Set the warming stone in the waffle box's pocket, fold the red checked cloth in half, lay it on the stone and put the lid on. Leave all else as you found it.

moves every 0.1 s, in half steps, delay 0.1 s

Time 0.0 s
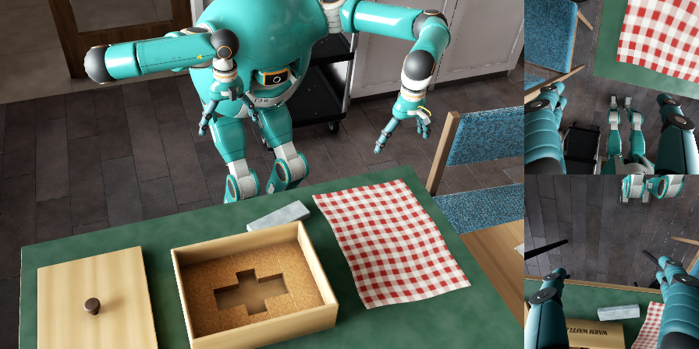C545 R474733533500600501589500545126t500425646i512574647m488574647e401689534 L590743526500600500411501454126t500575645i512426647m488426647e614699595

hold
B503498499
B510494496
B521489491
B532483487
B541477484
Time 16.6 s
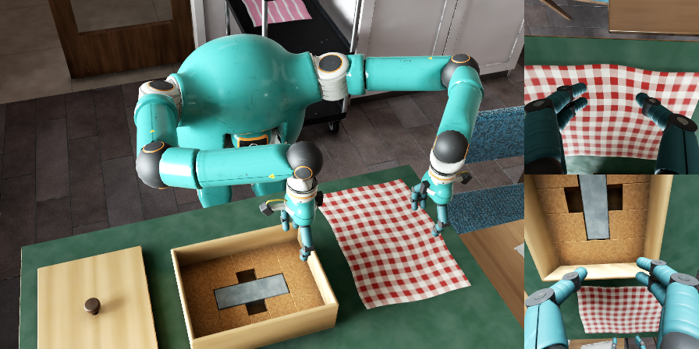C545 R518736438499600501472499596070t500456645i512543646m488543646e445693451 L598757471501600501526501404069t500544645i512457646m488457646e621700541

R593508556
R591516555
R587534552500500500500e577510534
R577554547e571520532
R564570539e554532524
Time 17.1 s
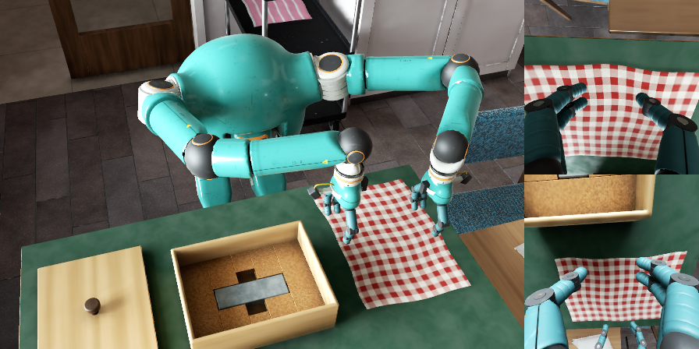C545 R542741452498600501473499596070t500456645i512543646m488543646e468695459 L598757471501600501526501404069t500544645i512457646m488457646e621700541

R550576531e545538517
R534562518
R521546511
R511522506
hold
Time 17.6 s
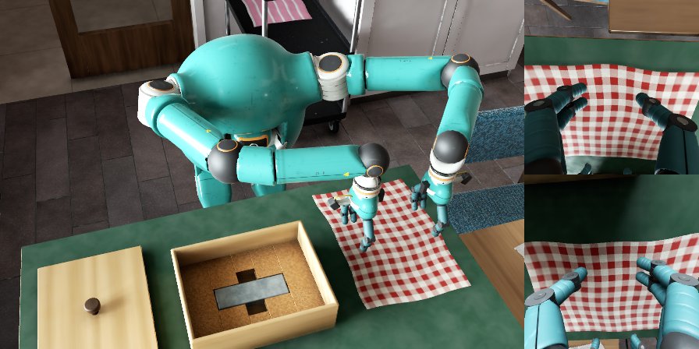C545 R553757458498600501473499596070t500456645i512543646m488543646e479703464 L598757471500600501526501404069t500544645i512457646m488457646e621700541

hold
hold
hold
R499512502 L502512501
R496532505 L505532504501500498500
R495544506500502500500 L505546506
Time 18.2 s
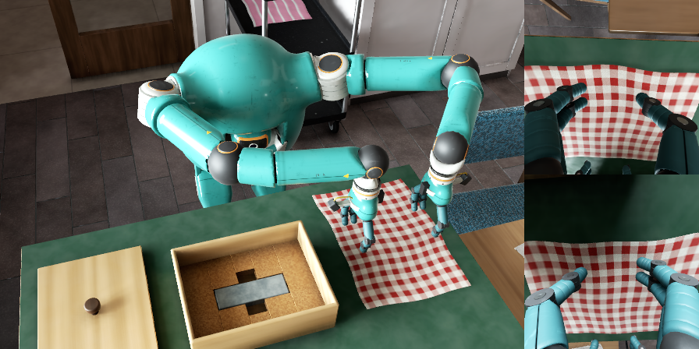C545 R553759459498600501473499596070t500456645i512543646m488543646e479704463 L599759471501600501526501404069t500544645i512457646m488457646e621700541

R495546506 L504546505
R495536506 L504536505
R498520503 L502520501
R500514500
R500512500 L502512501
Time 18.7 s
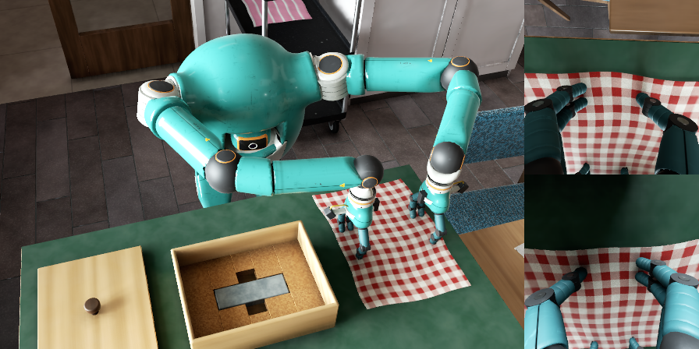C545 R552766460499600501474499597069t500456645i512542646m488542646e478709462 L599766472501600501526501404070t500544645i512457646m488457646e622702541

R500510500500500500500i500502501 L502510501i500500501m500500501
Rm500502501
Rt500500501
hold
Ri500503501 Li500499501m500499501
R500510500m500503501 L502510501
R500508500 L502508501502502501500
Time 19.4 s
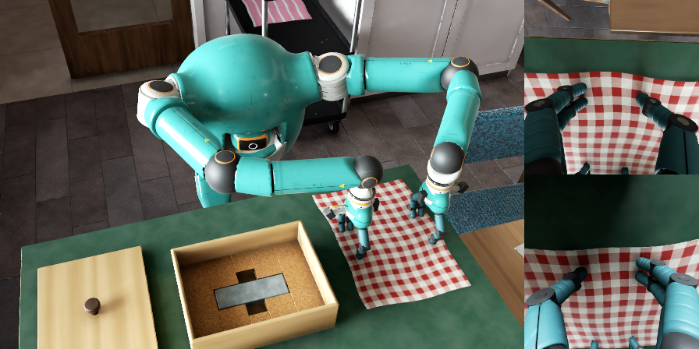C545 R552766460500600501474499597069t500456646i512542646m488542647e478709462 L599766472501600502526501404070t500544645i512458647m488457647e622702541

Rt500505500i500496500m500495500 Lt500495500i500505500m500505500
Ri500495500
R500508500 L502506501
Ri500495500m500495500 Lt500499500m500505500
R501506498m500495500 Li500505500m500505500
Rt500500499i500499500 Lm500505500
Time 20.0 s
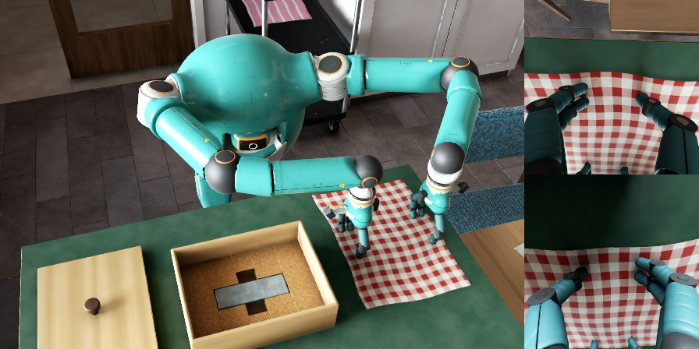C545 R552766460499600501474498597066t500457646i512541647m488540647e478709462 L599766472501600502526502403067t500544645i512459647m488460647e622702541

R501508498m500495500 L503508500i500505500
Rt500499500 Lt500499500m500505500
Rm500495500 L501508498
L501506498t500499500i500501500
hold
Lm500505500
Rt500502500i500499500m500499500 L501508498
Rt500506500i500495500m500495500 Lt500496500i500502499m500503499
Rt500511499i500492499m500492499 Lt500492500i500506499m500506499
Rt500512499i500490499m500490499 L501506498t500487499i500509499m500509499
Rt500512498i500490499m500490499 Lt500487499i500509499m500510499
Rt500512498i500491499m500490499 Lt500487499i500508500m500509500
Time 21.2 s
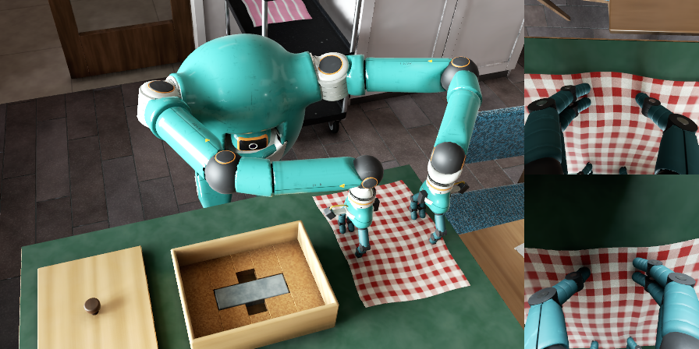C545 R552766460499600501474499597057t500462645i512536646m488536646e478709462 L600766472501600502526501403061t500542645i512464646m488463646e622702541

Rt500511498i500491499m500490499 L500508503t500488499i500507500m500509499
Rt500508499i500491499m500490499 Lt500489499i500507500m500509499
Rt500506499i500491499m500490499 Lt500490498i500507499m500510499
R501506496t500505500i500493500m500490499 Lt500490498i500507499m500509499
Rt500505500i500493500m500490499 Lt500490498i500507499m500506499
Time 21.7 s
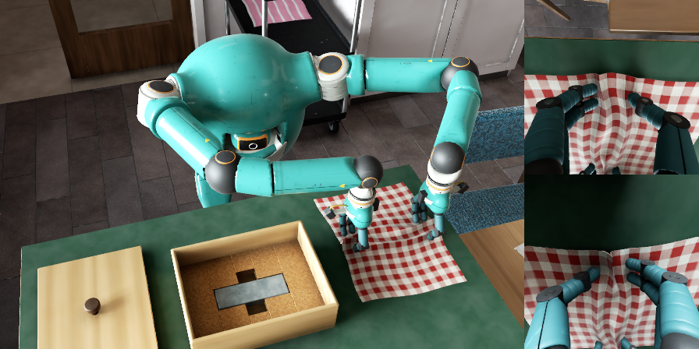C545 R552766460499600502474498597035t500476643i512526645m488529645e478709462 L599766472501600501526501403039t500530644i512473646m488475645e622703542

Rt500504500i500494500m500490499 Lt500492499i500508499m500505499
Rt500504499i500493499m500491499 Lt500494499i500508499m500505499
Rt500504499i500492499m500493499 L502504497t500496500i500509499m500504500
R501502496t500504499i500492499 L502502497t500497500i500509499m500504500
Ri500492499m500495500 L502500497500500500500t500497500i500509499m500504500
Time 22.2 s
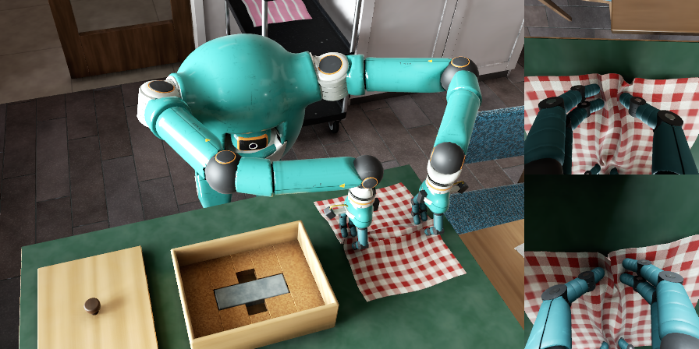C545 R552767461499600502474498597021t500482642i512522645m488518645e478709462 L599766473501600503526502403022t500519642i512477645m488483644e622703541

Rt500503500i500493499m500496500 Lt500496500i500508499m500504500
R500500497t500503500m500495499 Lt500496500m500504500
Rt500503500i500496500m500495499 Lt500496500i500505500m500504500
Rt500503500i500497500m500495499 Lt500496500i500504500m500504500
Rt500503500i500497500m500496500 Li500504500m500504500
